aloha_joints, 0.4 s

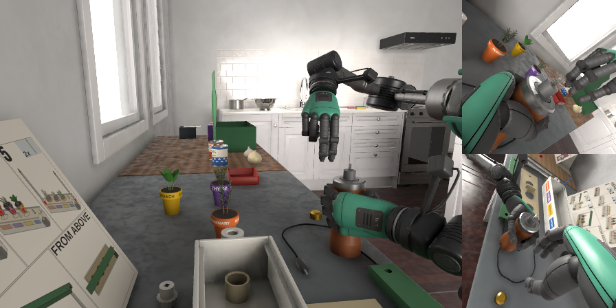R joints 115 81 -87 120 119 -68 -33, 437 -213 170, 2 3 -100, 33 94 4, 41, tips 15 19 124, 24 75 125, 6 76 126, -10 41 65, -22 40 58. L joints 23 18 -41 119 52 -28 62, 427 -145 106, -17 -98 -4, -99 17 1, 9, tips 16 -34 122, 21 -62 124, 4 -53 123, -12 -59 122, -27 -65 108. Torso joints 165. Base. Camera 679 413 299, -5 -98 -20, -100 6 -1
[0.398, 0.322, -0.719, 2.078, 0.904, -0.484, 1.077, 0.09, 0.016, -0.034, 0.122, 0.021, -0.062, 0.124, 0.004, -0.053, 0.123, -0.012, -0.059, 0.122, -0.027, -0.065, 0.108, 2.002, 1.417, -1.516, 2.096, 2.076, -1.180, -0.577, 0.43, 0.015, 0.019, 0.124, 0.024, 0.075, 0.125, 0.006, 0.076, 0.126, -0.010, 0.041, 0.065, -0.022, 0.040, 0.058, 0.165, 0.000, 0.000, 0.000]

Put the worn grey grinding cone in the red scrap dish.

[0.396, 0.322, -0.720, 2.075, 0.909, -0.482, 1.079, 0.00, 0.016, -0.050, 0.117, 0.022, -0.056, 0.123, 0.004, -0.053, 0.123, -0.012, -0.059, 0.122, -0.027, -0.062, 0.108, 2.100, 1.205, -1.545, 2.132, 2.016, -1.108, -0.309, 0.35, 0.015, 0.023, 0.124, 0.024, 0.073, 0.125, 0.006, 0.073, 0.125, -0.010, 0.040, 0.066, -0.022, 0.040, 0.059, 0.164, 0.000, 0.000, 0.000]
